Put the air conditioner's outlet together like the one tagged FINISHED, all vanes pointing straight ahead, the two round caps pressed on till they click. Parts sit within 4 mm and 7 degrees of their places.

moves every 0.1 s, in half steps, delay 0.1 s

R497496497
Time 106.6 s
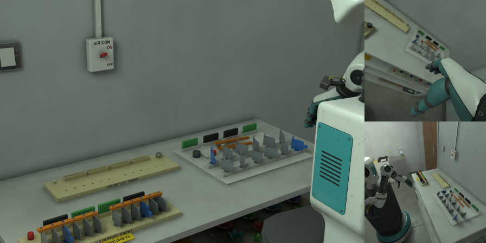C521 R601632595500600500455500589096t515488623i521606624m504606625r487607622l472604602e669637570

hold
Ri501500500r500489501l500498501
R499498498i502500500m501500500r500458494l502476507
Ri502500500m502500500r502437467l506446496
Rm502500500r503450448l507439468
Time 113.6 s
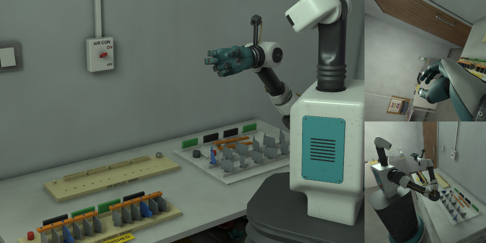C521 R530578591480470407405529511016t515531625i524563625m506563625r490540566l478539559e601648662

R525446502442474469500
R520446511442472469500
R515446518440472470500
R511446524440470470500
R510448526442468469500
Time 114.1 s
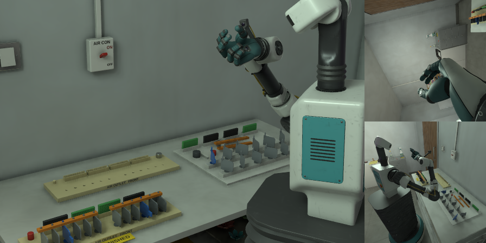C521 R536563597486430430420549467017t515531625i524563625m506563625r490540566l478539559e599650661

R508450532442466469500
R505452535442464469500
R502456539442462469500
R501458541443460466500
R497462547443456466500
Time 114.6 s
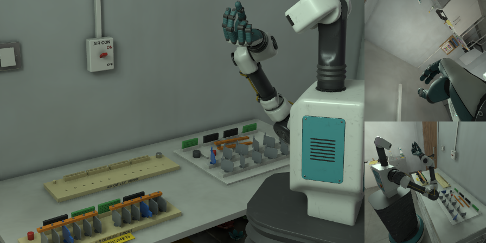C521 R537551609478408467453539421017t515531625i524563625m506563625r490540566l478539559e593653658

R495464548444454468500
R490470551442452469500
R486472552442450469500
R482476557442446469500
R477480561441446472500
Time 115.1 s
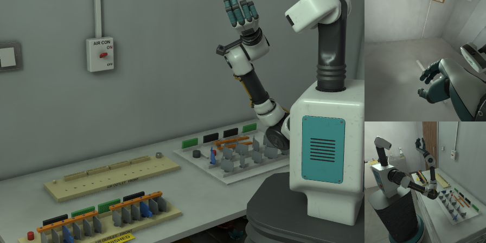C521 R533544625457410501501499400017t515531625i524563625m506563625r490540566l478539559e586657653

R466484570438452473500
R455488580437462476500
R445496588437476478500
R435506595436488480500
R429518596438500480500
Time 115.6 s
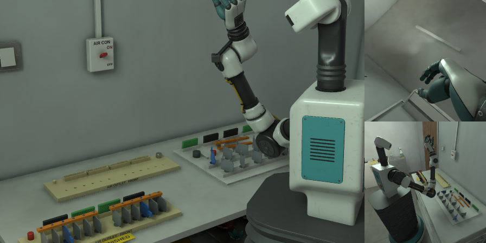C521 R522543646436428527524448418017t515531625i524563625m506563625r490540566l478539559e579660648

R427528590444510477500
R427542586447514476500
R428552583447514476500
R429564576446512474500
R431572566447510471500
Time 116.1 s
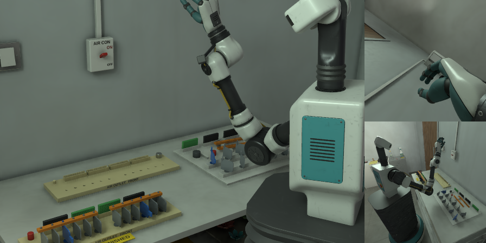C521 R502556672428465560505412454017t515531625i524563625m506563625r490540566l478539559e569663639

R433580552448508468500
R436588544448508468500
R439598534450506468500
R443602524451506465500
R448604510451504465500
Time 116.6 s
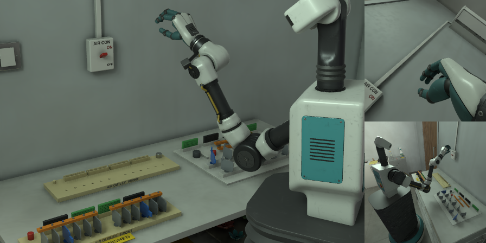C521 R483585686430521568473404502017t515531625i524563625m506563625r490540566l478539559e558664627

R453606497453502464500
R460608485455500463500
R464608474454500461500
R473606464456500461500
R478606455456498461500
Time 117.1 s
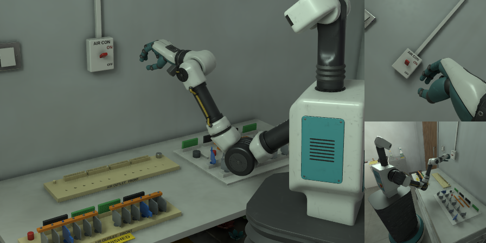C521 R473616681446568550444427539017t515531625i524563625m506563625r490540566l478539559e550663617

R489600446458498460500
R497594440459498457500
R507588433460496455500
R516584429462496454500
R522570433466496458500
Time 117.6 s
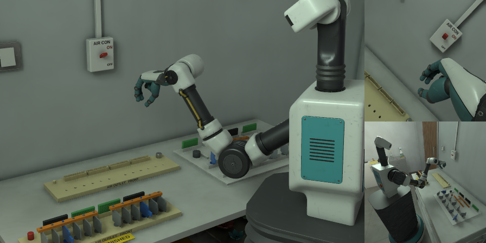C521 R474642665477596519423470556017t515531625i524563625m506563625r490540566l478539559e545661609

R529554447471498465500
R539534498481506478500
R550522552491514491500
R560518585497522497500
R566518593497526497500
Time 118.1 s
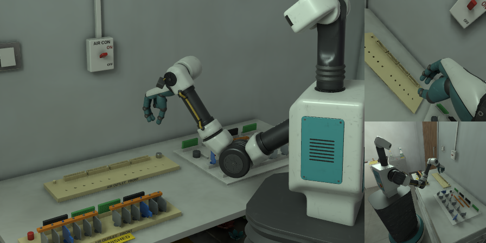C521 R486653668495600505425493565017t515531625i524563625m506563625r490540566l478539559e550663616

R566516589497528497500
R567516586498528496500
R570516587499524498500
R571516589499518498500
R573518588
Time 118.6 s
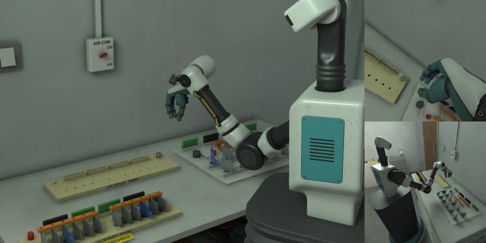C521 R501658689498600503439496579017t515531625i524563625m506563625r490540566l478539559e562664632

R574518585
R575518583
R576516580
R577516579
R577516579
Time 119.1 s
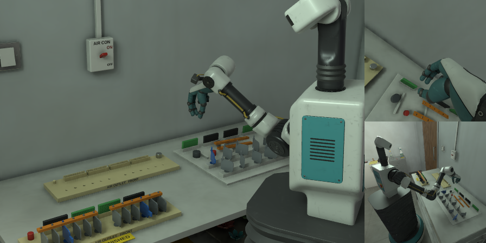C521 R520664712499600503441497581017t515531625i524563625m506563625r490540566l478539559e588661651

R579518578
R577516573
R548506544
R518498516
hold
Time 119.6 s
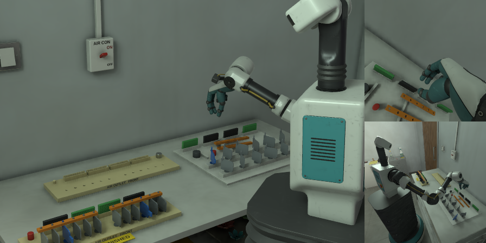C521 R537668729498600503441497581017t515531625i524563625m506563625r490540566l478539559e611649661

hold
hold
hold
R502496495
R502494495
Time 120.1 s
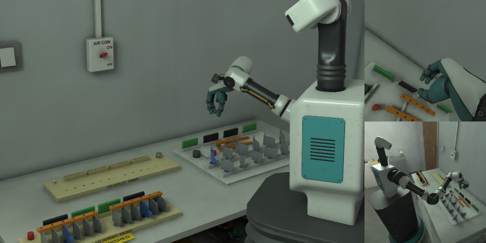C521 R536668729498600503441497581017t515531625i524563625m506563625r490540566l478539559e611650661

R502494495
hold
hold
hold
R535504528
R568514559
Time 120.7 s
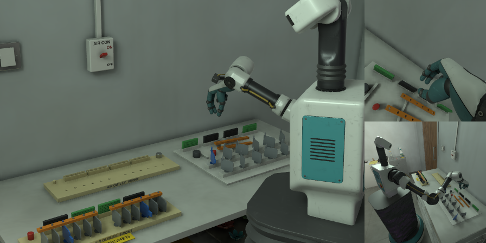C521 R538668731498600503441497581017t515531625i524563625m506563625r490540566l478539559e613648662

R587516577
R587516575
R588516572
R586516569
R583516563
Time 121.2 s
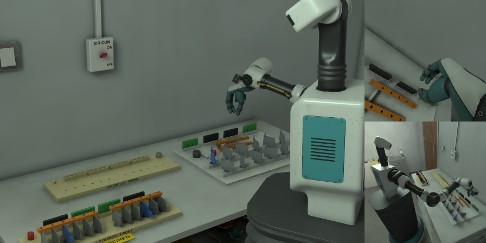C521 R559673749498600503441497581017t515531625i524563625m506563625r490540566l478539559e623637665

R576518556
R558522542
R541524528
R521516512
hold
